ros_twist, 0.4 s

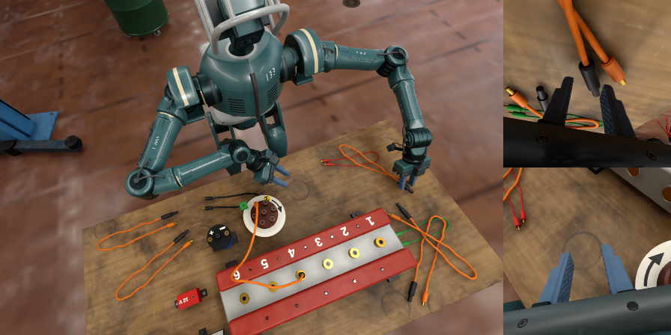R 380 12 933, 40 60 -70, 86 -51 6, 35. L 533 457 831, 47 -1 -88, 1 100 0, 33. Base. Camera 662 -157 1711, -43 9 -90, 34 94 -7

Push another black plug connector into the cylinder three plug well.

right_twist: {linear: {x: 0.000, y: 0.000, z: 0.000}, angular: {x: 0.00, y: 0.00, z: 0.00}}
right_gripper: {position: 0.035}
left_twist: {linear: {x: -0.001, y: 0.002, z: -0.033}, angular: {x: 0.00, y: 0.01, z: 0.00}}
left_gripper: {position: 0.033}
cmd_vel: {linear: {x: 0.000, y: 0.000}, angular: {z: 0.000}}
